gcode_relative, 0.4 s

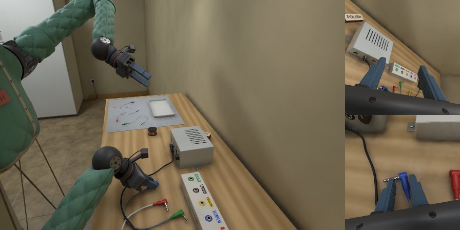R 615 -137 17, 61 28 -74, 42 -91 0, 26. L 616 81 334, 78 -35 -52, 8 -76 64, 60. Camera 618 -721 570, 11 89 -44, 99 -12 0

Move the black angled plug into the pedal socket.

T1 G91 G1 X-0.1 Y0.0 Z12.8
